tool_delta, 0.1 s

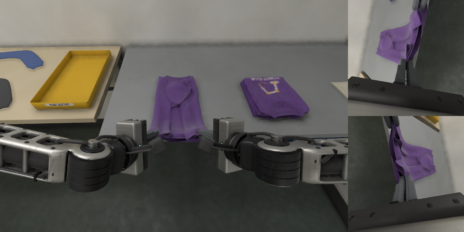R 80 378 264, -40 61 68, -1 -75 67, 3. L -54 379 261, 37 61 70, 2 75 -66, 4. Base. Head 0 49. Camera 1302, 0 75 66, 100 0 0

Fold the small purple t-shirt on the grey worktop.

R507513483515500506498 L508486482484500493497 B500500500 E499499
